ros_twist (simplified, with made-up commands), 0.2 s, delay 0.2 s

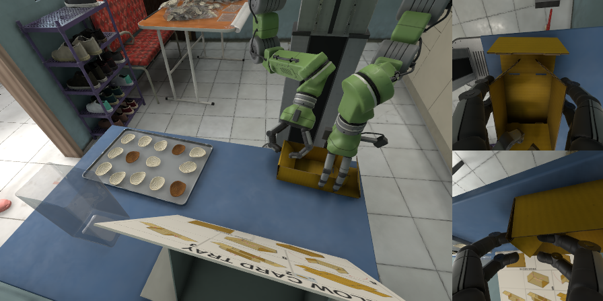R 436 -100 53, 61 -18 -77, 27 96 -1, 28, tips 19 -22 130, 18 22 131, -18 22 131, -18 -22 130. L 445 31 45, 0 0 -100, 100 -8 0, 111, tips 19 62 149, 18 -65 150, -18 -62 149, -18 62 148. Base. Camera 901 -126 555, -65 -21 -73, -26 96 -5

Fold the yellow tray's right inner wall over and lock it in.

right_twist: {linear: {x: 0.000, y: 0.000, z: 0.002}, angular: {x: 0.01, y: -0.05, z: -0.01}}
right_gripper: {position: 0.028}
right_thumb: {thumb_x: 0.000, thumb_y: 0.000, thumb_z: 0.000}
right_index: {index_x: 0.000, index_y: 0.000, index_z: 0.000}
right_middle: {middle_x: 0.000, middle_y: 0.000, middle_z: 0.000}
right_ring: {ring_x: 0.000, ring_y: 0.000, ring_z: 0.000}
left_twist: {linear: {x: 0.000, y: 0.000, z: 0.000}, angular: {x: 0.00, y: 0.00, z: 0.00}}
left_gripper: {position: 0.110}
left_thumb: {thumb_x: 0.000, thumb_y: 0.000, thumb_z: 0.000}
left_index: {index_x: 0.000, index_y: 0.000, index_z: 0.000}
left_middle: {middle_x: 0.000, middle_y: 0.000, middle_z: 0.000}
left_ring: {ring_x: 0.000, ring_y: 0.000, ring_z: 0.000}
cmd_vel: {linear: {x: 0.000, y: 0.000}, angular: {z: 0.00}}
